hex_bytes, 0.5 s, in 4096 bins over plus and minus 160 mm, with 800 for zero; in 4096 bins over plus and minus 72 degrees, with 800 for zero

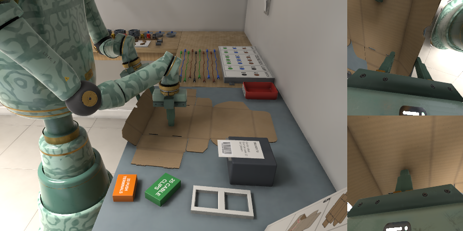R -17 503 822, 2 100 0, 100 -2 -9, 0. L -114 465 957, 32 95 -4, -94 32 14, 53. Base. Camera 518, -1 50 87, 100 2 0

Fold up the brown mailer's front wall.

800800800800800800FFF80B6C38946797FC7FCE7D800800800
